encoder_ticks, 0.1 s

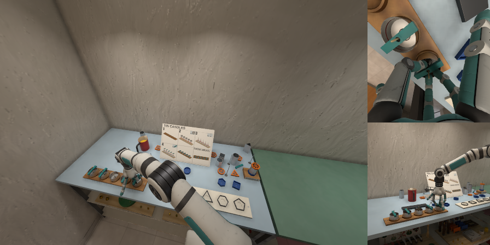R joints -61 66 54 -2 62 151, 404 612 900, 1 -5 -100, 2 -100 5, 22, tips 0 -19 146, 112 -36 130, 11 15 146, -11 15 146, -110 -36 132. Torso joints 748. Base. Camera 28 208 1709, 79 15 -59, 19 -98 0
1350,2798,2665,2022,2751,3771,22,0,-19,146,112,-36,130,11,15,146,-11,15,146,-110,-36,132,748,0,0,2048

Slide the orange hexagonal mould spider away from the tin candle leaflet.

1351,2777,2678,2022,2759,3770,25,0,-21,146,112,-37,130,12,17,147,-11,16,146,-113,-37,129,748,0,0,2048
